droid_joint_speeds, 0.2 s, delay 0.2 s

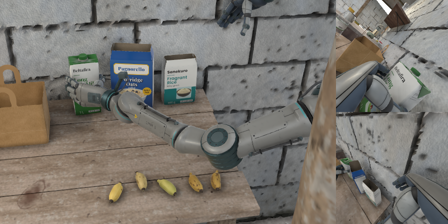R joints 146 43 58 118 79 62 -93, 510 -18 1078, 7 52 -85, 95 -29 -10, 93, tips 15 -10 122, 21 103 119, 4 105 123, -13 105 119, -28 101 98. L joints 52 44 130 60 -44 13 4, 810 358 929, 83 -55 -9, -55 -83 -6, 88, tips 17 7 122, 20 -99 120, 4 -93 124, -13 -92 120, -28 -97 101. Torso joints 736. Camera -169 1142 1646, 52 -64 -56, -77 -64 2

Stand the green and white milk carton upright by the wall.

[0.00, -0.01, 0.00, 0.00, 0.00, 0.00, 0.01, 0.00, 0.000, 0.000, 0.000, 0.000, 0.000, 0.000, 0.000, 0.000, 0.000, 0.000, 0.000, 0.000, 0.000, 0.000, 0.000, -0.01, 0.01, 0.01, 0.01, 0.00, 0.00, 0.00, 0.00, -0.004, 0.027, -0.015, 0.005, -0.032, -0.019, 0.000, -0.055, -0.010, 0.000, -0.039, -0.005, 0.000, -0.018, -0.012, 0.000]
